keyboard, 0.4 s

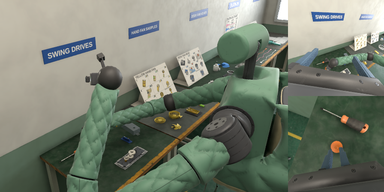R -307 961 1198, -36 93 3, 7 0 100, 21. L -182 432 1028, -29 39 87, 96 10 28, 110. Base. Camera 1022, 0 45 90, 100 0 0

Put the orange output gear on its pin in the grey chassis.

R> f5 L> d1 w1
